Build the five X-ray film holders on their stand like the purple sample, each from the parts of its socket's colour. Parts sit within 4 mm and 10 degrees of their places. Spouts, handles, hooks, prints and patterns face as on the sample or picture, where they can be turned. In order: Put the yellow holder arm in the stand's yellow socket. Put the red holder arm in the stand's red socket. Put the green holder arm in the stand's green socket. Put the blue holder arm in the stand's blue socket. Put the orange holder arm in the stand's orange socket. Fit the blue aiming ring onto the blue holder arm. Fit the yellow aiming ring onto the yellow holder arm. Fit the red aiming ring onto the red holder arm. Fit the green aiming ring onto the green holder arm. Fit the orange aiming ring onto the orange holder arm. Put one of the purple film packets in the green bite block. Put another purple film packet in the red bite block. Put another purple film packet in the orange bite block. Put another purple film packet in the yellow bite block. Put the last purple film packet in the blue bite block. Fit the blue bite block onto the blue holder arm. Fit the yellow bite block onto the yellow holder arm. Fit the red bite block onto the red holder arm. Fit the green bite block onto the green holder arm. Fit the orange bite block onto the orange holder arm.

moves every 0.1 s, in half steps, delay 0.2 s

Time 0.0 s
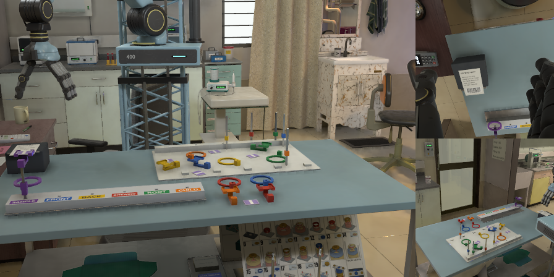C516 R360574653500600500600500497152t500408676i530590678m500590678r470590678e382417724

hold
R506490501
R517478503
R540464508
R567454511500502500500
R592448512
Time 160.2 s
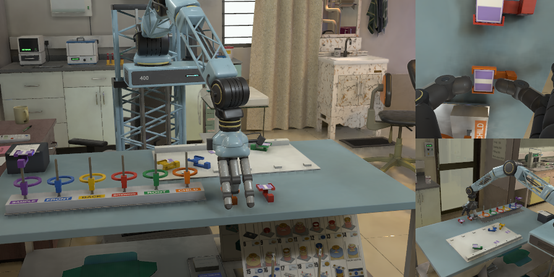C516 R515628562500600500518500402037t500468658i530612667m500528660r470616665e472494647

R493454586500530500500i500504496r500505496
R490460608500538500500i500502498r500505496
R489468618500542500500
R489480622500544500500t500501500
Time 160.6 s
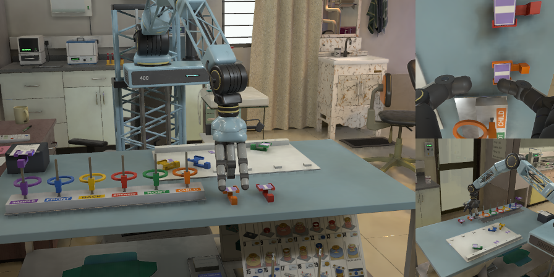C516 R514618576500600499500499400037t500468657i530623658m500529660r470622660e473474658

R491486622502544500500
R491492624502546500500
R489496622502546502500
R489498622502544502500
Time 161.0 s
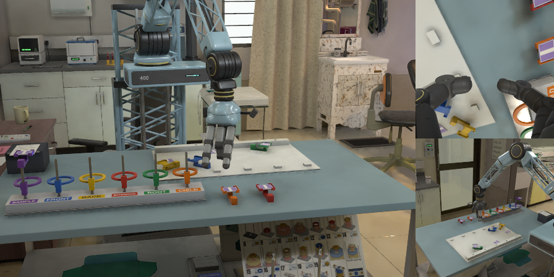C516 R512614598501600498472498404037t500469657i530624657m500529660r470624657e476460668

R491502622502544502500
R491506622502544502500e526462559
R491508624502544502500e528466557
R489512622502544500500
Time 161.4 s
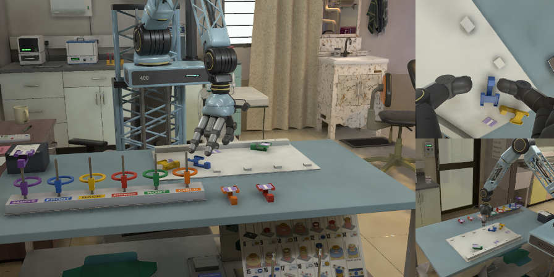C516 R510614623500600498442498419036t500469657i530624657m500529660r470624657e482449682

R491516620500544500500
R490524614500540502500
R491526602502536502500
R494528574502526502500
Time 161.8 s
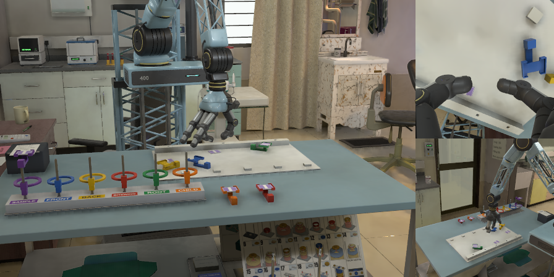C516 R508617649499600498419498442036t500469657i530624657m500529660r470624657e488442694

R495526544502516500500
R498518520
R499506508500502500500
R500500500
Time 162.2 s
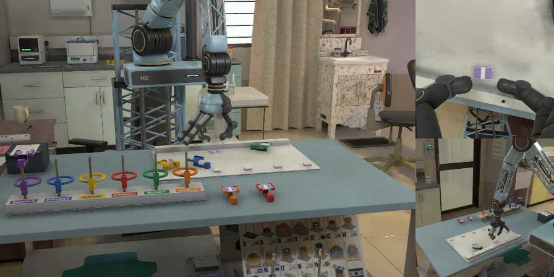C516 R506623666498600499408497460036t500469657i530624657m500529660r470624657e495443698

hold
hold
hold
R500514500t500496500m500504500
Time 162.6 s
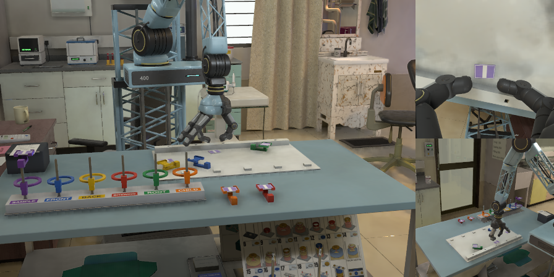C516 R507623666498600498408497460036t500469657i530624657m500529660r470624657e495443698

R500530498502500500500t500495500m500505500
R500540498
R500536498
R498528502
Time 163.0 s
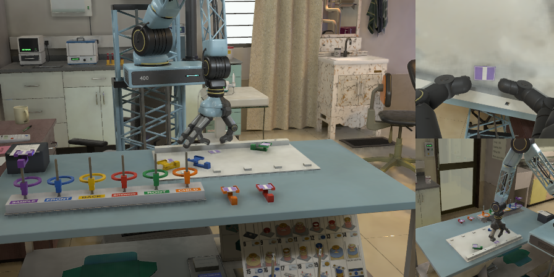C516 R507626666498600499408497460041t500467658i530624657m500531660r470624657e496446695

R500520500
R500512500
hold
hold
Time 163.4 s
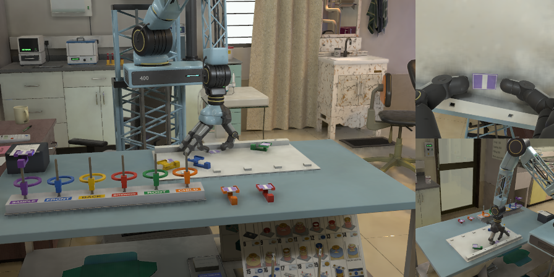C516 R506632665497600499408497460046t500465657i530624657m500534660r470624657e499451690

R500500500m500498500
R500502500t500503500m500495500
hold
Rm500495500
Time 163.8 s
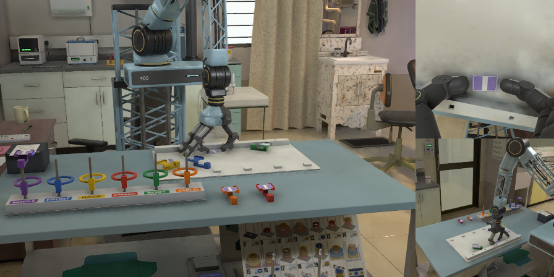C516 R507633665497600499408497460045t500464657i530624657m500533660r470624657e499451690

Rt500505500m500495500
Rt500505500m500495500
Rm500495500
R500498500t500504500m500495500
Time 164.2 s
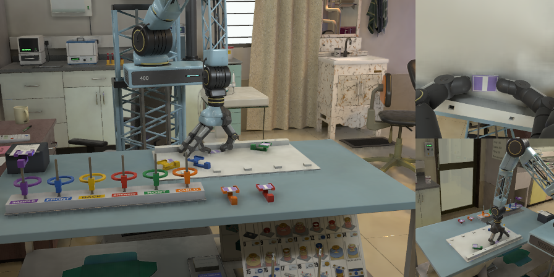C516 R507633665498600499408497460034t500469657i530624657m500526660r470624657e499451690

R500490500t500500499i500499501m500497499r500499501
R504482498500496500500t500503498i500495505m500493496r500495504
R515476492500488500500t500505497i500493506m500490494r500493506
R530478483500478502500i500492506m500491496r500493506
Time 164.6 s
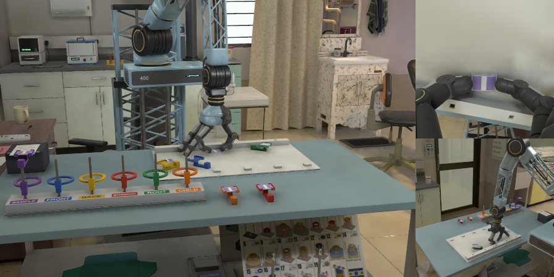C516 R507631665498600499409497459033t500469658i530623658m500525660r470623658e498450691

R549488471500464502500t500507497i500492506m500490496r500492506
R560500464500454500500i500492506r500492506
R554514468500458500500i500492505r500492506
R539522476500470500500i500492505r500492505
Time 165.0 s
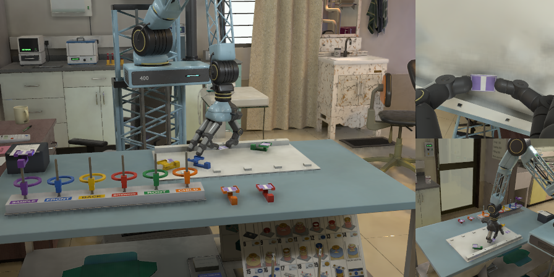C516 R516628660497600499421497439033t500469658i530614666m500525660r470614666e501450694

R523524488500484498500i500492505r500492505
R511520495500494498500i500492505r500495503
R502512498i500492505r500494504
R502512498i500492505
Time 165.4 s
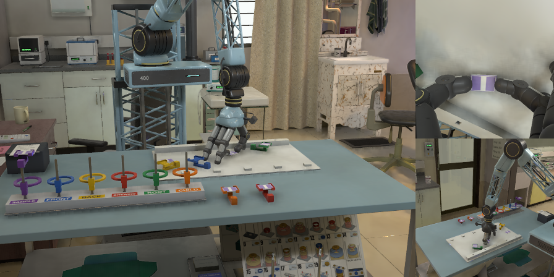C516 R521632657497600498430497428033t500469658i530607670m500525660r470608670e503454691

R500510498502498496500
Ri500493504r500497502
hold
Rt500505498i500496502m500492497r500499501
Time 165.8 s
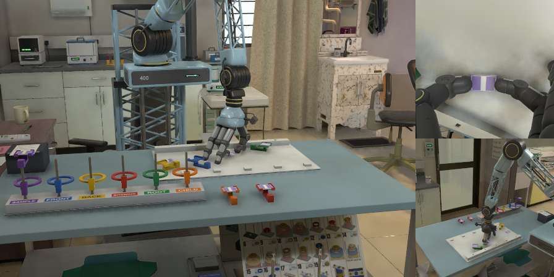C516 R522632657496600495430494429033t500469658i530606671m500525660r470607671e507454694

Rt500502499i500498501m500497499
R500510500t500499500i500500501m500501500r500499500
hold
Rt500498500m500501500r500499500
Rm500502500r500498501
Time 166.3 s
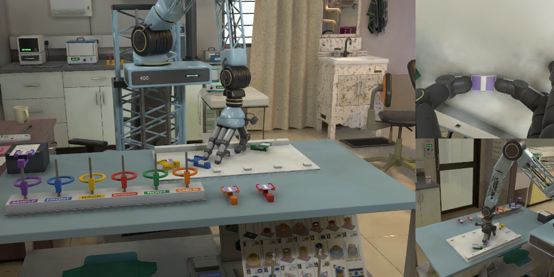C516 R522633657496600496430494429033t500469658i530607670m500525660r470608670e507455693

R500506498t500495500i500497501m500504500r500500501
R500500498t500492502i500498501m500508500r500504498
R498492498506496497500i500509493r500506496
R498482500504486496500t500497500r500511491
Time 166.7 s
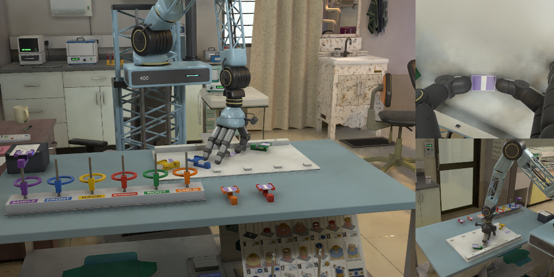C516 R522633657496600496430494428038t500467657i530609670m500528660r470609669e507454693

R498472500504476496500t500501499i500515488r500512490
R498470502502464498500
R498472502502452498500e458478494
R500474502500442498500e457480491
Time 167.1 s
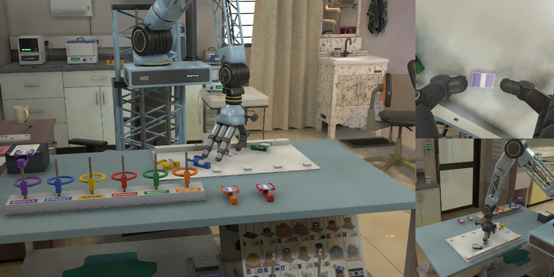C516 R522629657498600497437496422048t500462658i530617663m500534660r470619662e502452692

R498474500500438500500r500501499e457482491
R498478502500436500500r500501499e461484490
R500482502500436500500
R498486502502436500500
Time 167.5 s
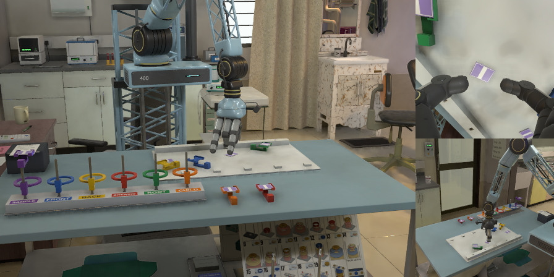C516 R521624657499600497472497404047t500463658i530624657m500534660r470624658e494447691

R498488502502434500500
R500490500500436498500
R500494500500436498500
R500500500500440500500
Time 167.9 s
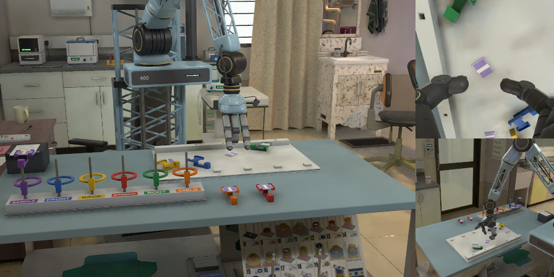C516 R521620657500600497526497403047t500463658i530624657m500534660r470624657e485445688

R500504500500446500500
R500512502500460500500
R498516502500474500500
R500512502
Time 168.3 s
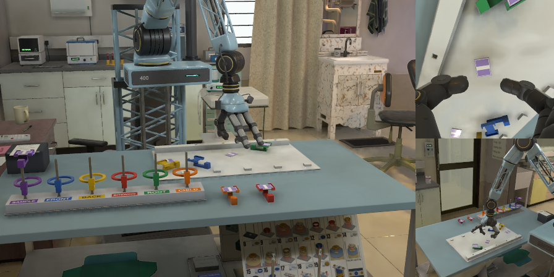C516 R522620657502600498560497420047t500463658i530624657m500534660r470624657e481446685

R500504500
R500500500500500500500
hold
R500502500t500501500m500498500
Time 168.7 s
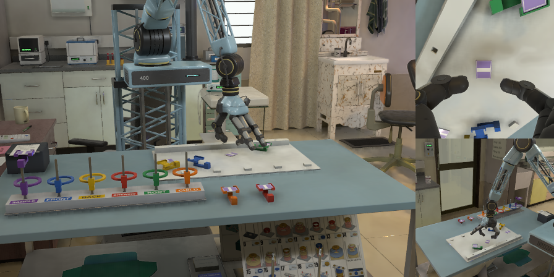C516 R521622657502600498569497428047t500463658i530624657m500534660r470624657e481447683

R500514502500498500500t500504500m500495500
R500530502500496498500
R500540502500494498500m500496500
R498542502500496500500m500499500
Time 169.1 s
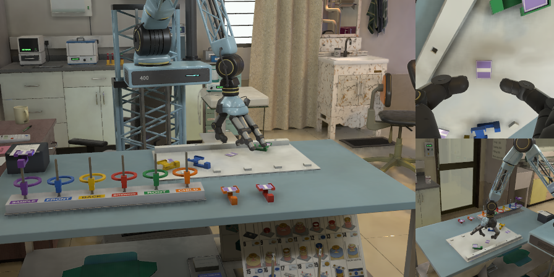C516 R521623658502600498569497428045t500464658i530624657m500532660r470624657e481448682

R500532500t500503499i500499501m500497499r500499501
R500524500t500502500i500501499m500499500r500501500
Ri500501500m500498500r500500501
R498504502m500501500r500500499
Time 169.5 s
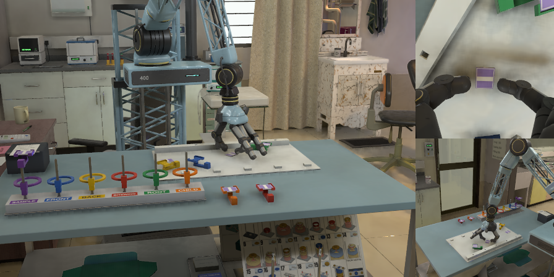C516 R521632658502600498571497430037t500468658i530624658m500528660r470624657e487454679

R500500502m500501500
Rr500501499
Rt500502500m500498500
R500502500t500505500m500495500
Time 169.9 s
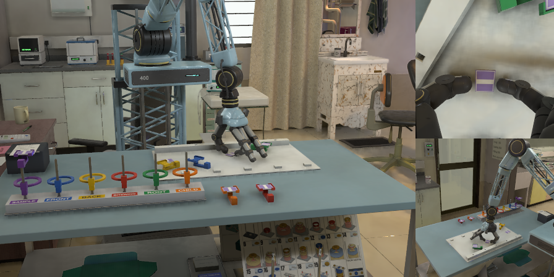C516 R521633658502600498571497430036t500469658i530625657m500528660r470624657e487455679

hold
Rt500504500m500495500
R500502500t500503500m500495500
Rm500495500
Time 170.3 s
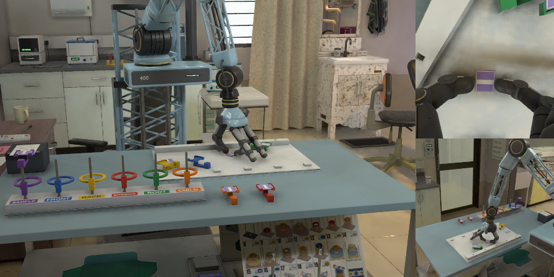C516 R521633658502600498571497430028t500472658i530625657m500524660r470625657e488455679

Rt500503500m500495500
Rt500499500m500499500
R500500500t500501499i500498502m500496498r500498502
R500494500t500503498i500493506m500493496r500493506
R498484500500502500500t500505498m500491495r500493506
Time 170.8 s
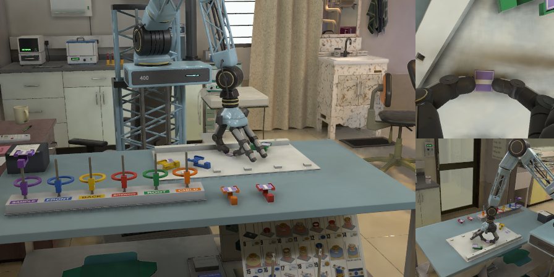C516 R521633658502600498571497430023t500474658i530625657m500521660r470625657e487455679

R489472493500508500500i500492506r500492506
R478466484500518500500t500507498i500492506m500490496r500492506
R459464471500532500500t500507497i500492506r500492506
R444464462502544500500i500492505r500492505
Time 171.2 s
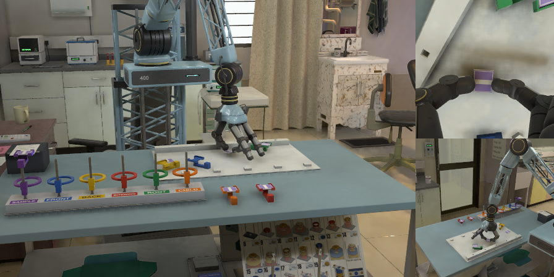C516 R519628656502600498567497426023t500474658i530615664m500520660r470615664e483451680

R435466453502554500500i500492505r500492505e438478499
R427470448502558500500i500492505r500492505e442482500
R427474448502560502500i500492505r500492505e450484501
R427476450502560502500i500492504r500492505e456486499
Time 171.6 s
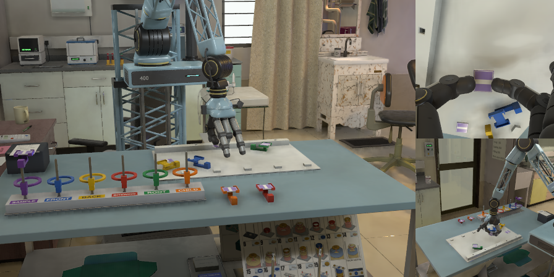C516 R508622649501600498541498409023t500474658i530607670m500520660r470607670e475447681

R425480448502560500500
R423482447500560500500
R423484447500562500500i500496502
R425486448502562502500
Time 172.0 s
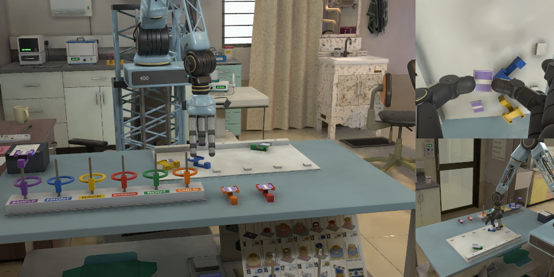C516 R492617638501600499498499400023t500474658i530598675m500520660r470599675e464444680

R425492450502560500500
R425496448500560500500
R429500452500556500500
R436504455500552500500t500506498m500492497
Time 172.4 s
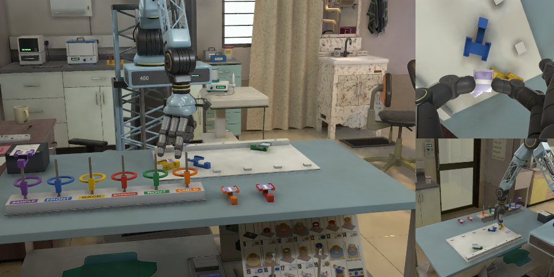C516 R477615627500600500455500411023t500474658i530595676m500520660r470598675e458444679

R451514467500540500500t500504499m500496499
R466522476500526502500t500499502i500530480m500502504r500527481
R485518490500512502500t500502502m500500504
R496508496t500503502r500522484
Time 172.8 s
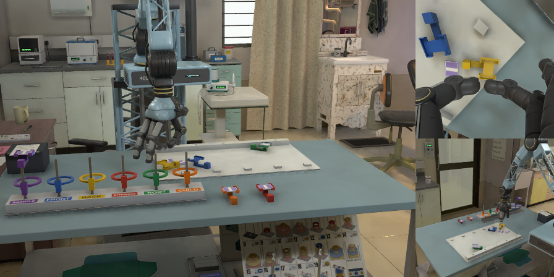C516 R464617619500600500426501433005t500481656i530600674m500509656r470603673e454448674

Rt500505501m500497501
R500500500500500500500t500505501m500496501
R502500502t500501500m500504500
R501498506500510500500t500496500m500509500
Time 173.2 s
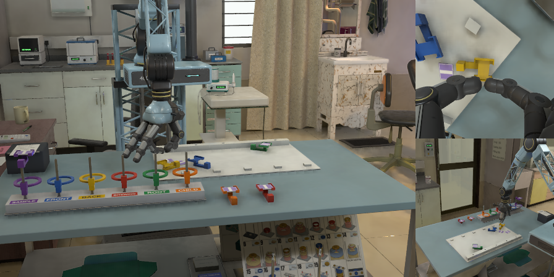C516 R463618618500600500425500434002t500484658i530624657m500509660r470624657e454448674

R500496514500522500500t500492500m500513500
R500496522500538500500t500489500m500513500
R503494532500550502500t500488500m500512500
R502494538500560502500t500487500m500512500
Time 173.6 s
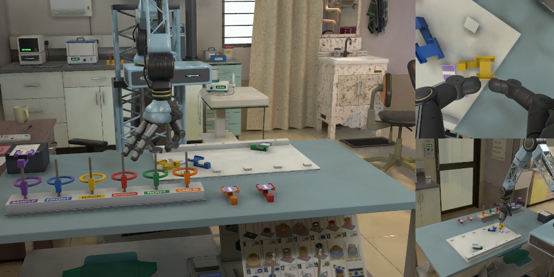C516 R464618620500600500418500442014t500481658i530624657m500518660r470625657e455448675

R504496541500566502500t500488501m500511500
R499498542500570502500
R501498542500570502500
R503500543500568502500
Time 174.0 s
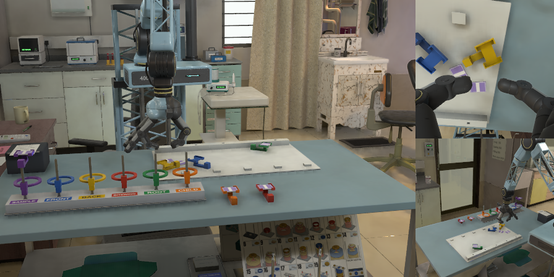C516 R464617629499600500400499490043t500466658i530624657m500532660r470625657e464444680

R502506540502568502500t500499500
R500512540502564502500
R502518536502558502500
R501524528502544502500
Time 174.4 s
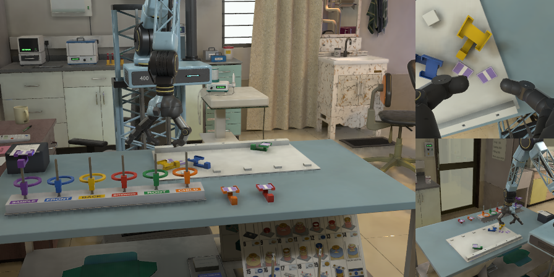C516 R464617636499600501406498534047t500464658i530624657m500534660r470625657e470443683

R500528516502528502500
R499520508500514500500
hold
R500500502500500500500
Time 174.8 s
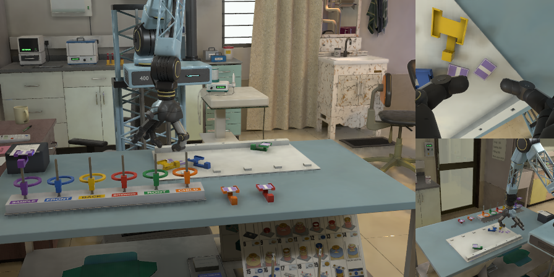C516 R464623641498600502420497560047t500464658i530624657m500534660r470625657e476446682

hold
hold
R500500500500490500500
R498502500500480500500
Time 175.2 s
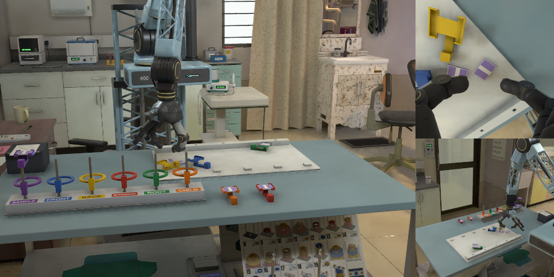C516 R465623642498600502420497560047t500464658i530624657m500534660r470625657e476446682

R500504500500468500500
R500506500500456500500
R498510500500446500500e471502487
R498512500500442500500
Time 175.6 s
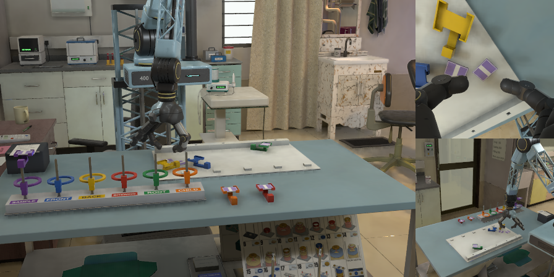C516 R465624642497600501409497541047t500464658i530624657m500534660r470625657e474446681

R500514500500440500500
R502514500500438500500
R500516500500444500500
R498516498500452498500
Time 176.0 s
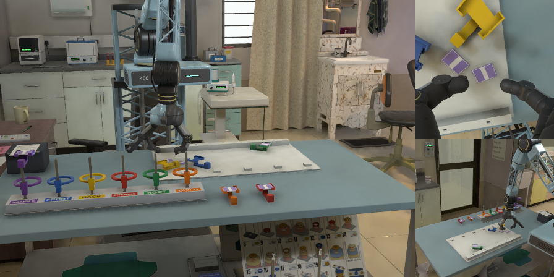C516 R464627642497600500400497498047t500464658i530624657m500534660r470625657e469448678

R498518500500462498500
R500518500500474500500
R502520500498486500500
R502518500
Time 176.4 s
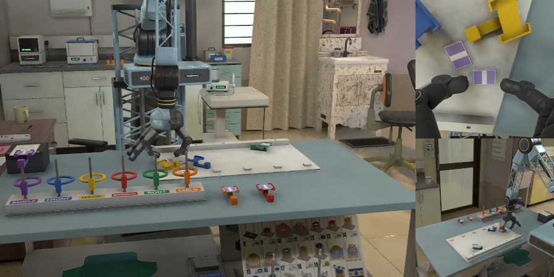C516 R464630641497600500404497471047t500464658i530624657m500534660r470625657e465449675

R498510502500500500500
hold
hold
R500502500t500501500m500498500
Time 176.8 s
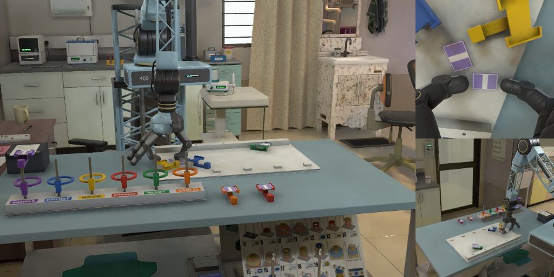C516 R464633642497600499405497467047t500464658i530624657m500534660r470625657e465452672

R500504500t500504500m500495500
hold
Rm500495500
Rt500505500m500495500
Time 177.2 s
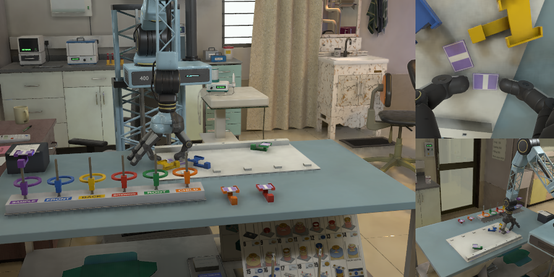C516 R464633642497600499405497468041t500466658i530624657m500530660r470625657e465452672

Rt500505500m500495500
Rt500505500m500495500
R498500500t500504500m500495500
R498494500t500500499i500499501m500497499r500499500
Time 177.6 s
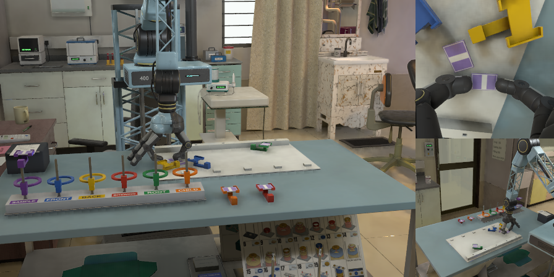C516 R464633642497600499405497468033t500470658i530624657m500526660r470625657e465452672

R496488500t500502498i500495504m500494496r500496504
R490480501500504500500t500505497i500493506m500490495r500493506
R480476502500510500500i500492506r500492506
R464480500500518500500t500507497i500492506m500490496r500492506
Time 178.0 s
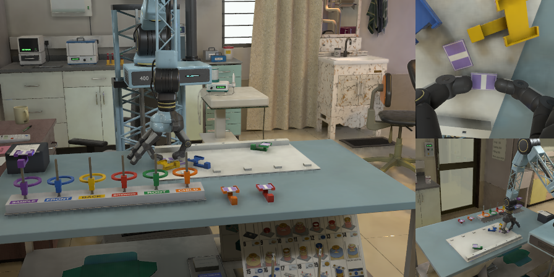C516 R463631642497600499405497469033t500469658i530621660m500525660r470621660e464450674

R450488501500524500500i500492506r500492506
R440498500500528500500i500492505r500492505
R436504501500532500500i500492505r500492505
R437512501500530500500i500492505r500492505
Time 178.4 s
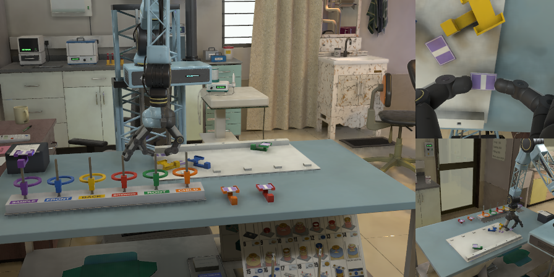C516 R456628642497600499402497481033t500469658i530613666m500525660r470613666e461448675

R443518502500526500500i500492505r500492505
R458522501500520500500i500492504r500492505
R472524501500514500500i500492504r500493504
R486522500500508502500i500493504
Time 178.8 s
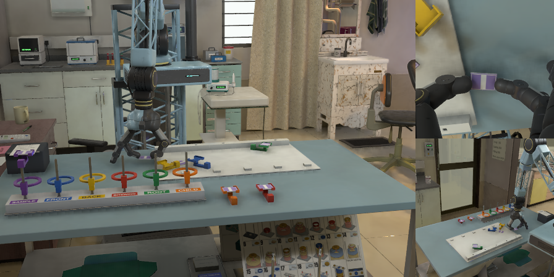C516 R443631642497600500400497502033t500469658i530603672m500525660r470603673e452450672

R494522501
hold
hold
R498514502501500490500
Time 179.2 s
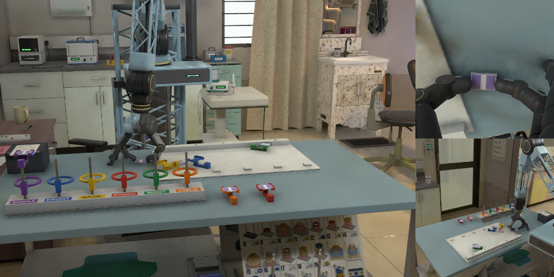C516 R441633642493600500400493507033t500469658i530599674m500525660r470601674e456453670

hold
hold
R498516504t500505498i500497501m500492497r500497501
Rt500502499i500499501m500497499r500499500
